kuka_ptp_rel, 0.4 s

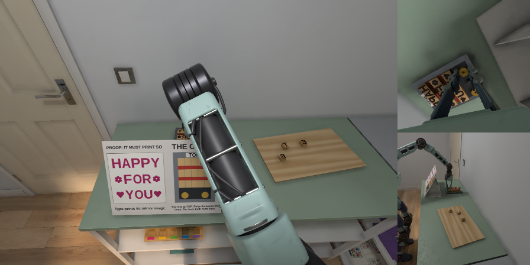R joints -27 62 -23 76 28 48 103, 610 134 852, 0 0 -100, -95 30 1, 24. Torso joints 427. Base. Camera 1 132 1566, 71 -2 -71, -3 -100 0

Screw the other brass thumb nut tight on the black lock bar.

PTP_REL {A1 -0.80, A2 0.25, A3 -1.46, A4 0.15, A5 1.45, A6 0.32, A7 5.54}
GRIP(19.5)
